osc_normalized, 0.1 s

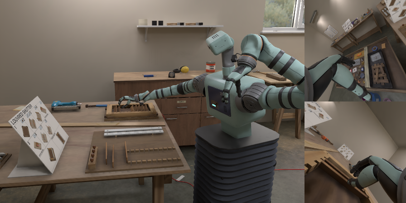R 450 -732 870, 63 -19 -75, 69 -30 66, 14, tips 12 26 105, 20 52 106, 5 53 106. L 342 373 1201, 0 0 -100, -94 -34 1, 81, tips 13 10 103, 18 -89 104, 3 -90 105. Base. Camera 939 1082 1441, -36 -89 -28, -93 38 0

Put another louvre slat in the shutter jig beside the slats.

[0.014, 0.060, 0.122, -0.001, 0.021, -0.004, 0.64, 0.000, 0.000, 0.000, 0.000, 0.000, 0.000, 0.000, 0.000, 0.000, 0.000, 0.000, 0.000, 0.000, 0.000, 0.000, -1.00, 0.000, 0.000, 0.000, 0.000, 0.000, 0.000, 0.000, 0.000, 0.000, 0.000, 0.000, 0.000]
